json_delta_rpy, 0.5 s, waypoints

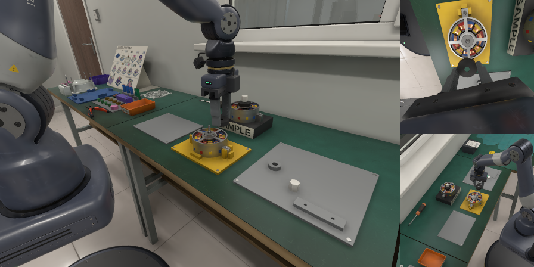R 478 -49 127, 0 0 -100, 91 41 0, 44. Base. Camera 174 -464 343, 44 78 -45, 85 -52 -6

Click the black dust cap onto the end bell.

{"arm": {"position": {"x": -6.2, "y": 52.3, "z": -17.6}, "rotation": {"roll": 0.5, "pitch": 0.1, "yaw": 0.1}, "grip": 0.31}, "base": {"forward": 0.0, "left": -0.1, "turn_left": 0.0}}
